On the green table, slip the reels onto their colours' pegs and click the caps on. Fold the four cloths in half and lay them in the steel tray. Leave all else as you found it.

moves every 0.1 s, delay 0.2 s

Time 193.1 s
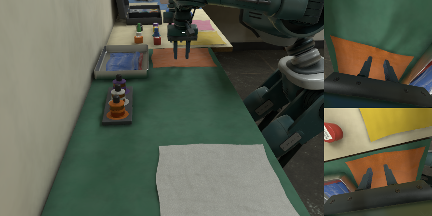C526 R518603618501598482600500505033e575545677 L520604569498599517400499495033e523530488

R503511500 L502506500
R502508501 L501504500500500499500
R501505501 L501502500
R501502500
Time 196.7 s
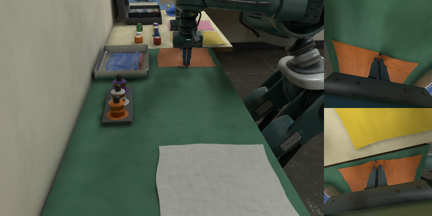C526 R525610619501598482600500505005e579544678 L525610569498598518400499494004e523532489

R501502500500500499495 L502502500500501500495
hold
L502502500
hold
hold
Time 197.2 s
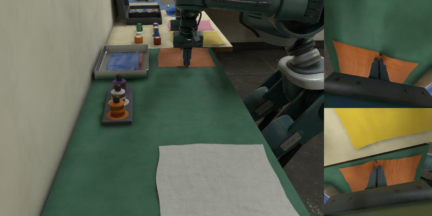C526 R525610619502598482600499505002e579544678 L525610569498598518400499495002e523532489

hold
R501500500 L502501500
R501499500 L502499500
R500495500 L501496500
R500492500 L500492500
R500489500500500501500 L500488500
R500487500 L500486500
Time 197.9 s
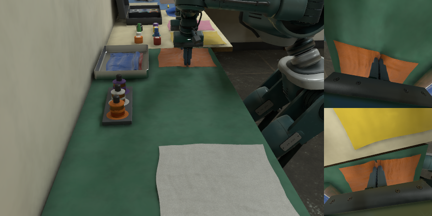C526 R525609619502598482600499505002e579544678 L526609570499598518400499495002e523531488

R499483500 L500483499499500501500
R499481500500500501500 L500481500
R500479500 L500478500
R500478500 L500477500
